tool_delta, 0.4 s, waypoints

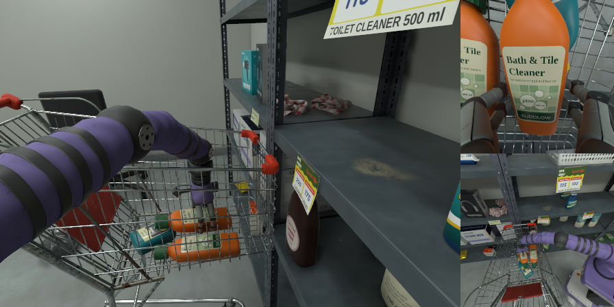R -113 534 718, -5 100 7, -30 -8 95, 74, tips 18 -46 147, 18 44 147, -18 44 147, -18 -46 147. Camera 1204, -2 39 92, 100 4 0

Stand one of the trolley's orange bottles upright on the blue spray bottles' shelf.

R497508455491499512485t500525496i500460490m500460490r500543490
